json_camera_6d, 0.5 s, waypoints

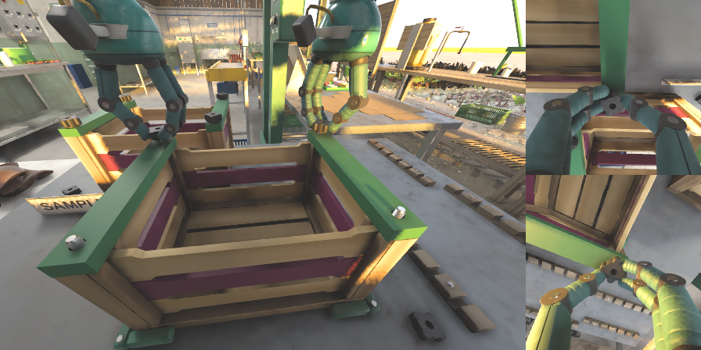R 108 -95 302, -1 81 59, -55 -50 67, 16, tips 0 -18 146, 12 18 147, -12 13 146. L -166 -71 271, 0 80 60, -100 4 -6, 16, tips 0 18 145, 12 -14 146, -12 -18 147. Base. Head 10 36. Camera 297, 0 -81 -59
{"right": {"position": [0.108, -0.095, 0.302], "rotation": [-0.833, 0.321, -0.451, -0.553, -0.498, 0.668], "gripper": 0.016, "thumb": [0.000, -0.018, 0.146], "index": [0.012, 0.018, 0.147], "middle": [-0.012, 0.013, 0.146]}, "left": {"position": [-0.166, -0.071, 0.271], "rotation": [0.072, 0.594, -0.801, -0.997, 0.044, -0.057], "gripper": 0.016, "thumb": [0.000, 0.018, 0.145], "index": [0.012, -0.014, 0.146], "middle": [-0.012, -0.018, 0.147]}, "base": [0.000, 0.000, 0.000], "head": [0.180, 0.634]}

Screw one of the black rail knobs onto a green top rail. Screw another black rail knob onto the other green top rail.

{"right": {"position": [0.106, -0.090, 0.297], "rotation": [-0.926, -0.230, 0.300, 0.378, -0.542, 0.750], "gripper": 0.021, "thumb": [0.000, -0.020, 0.146], "index": [0.012, 0.021, 0.147], "middle": [-0.012, 0.015, 0.146]}, "left": {"position": [-0.171, -0.073, 0.277], "rotation": [-0.802, 0.352, -0.483, -0.598, -0.478, 0.644], "gripper": 0.019, "thumb": [0.000, 0.019, 0.145], "index": [0.012, -0.016, 0.146], "middle": [-0.012, -0.019, 0.147]}, "base": [0.000, 0.000, 0.000], "head": [0.179, 0.634]}
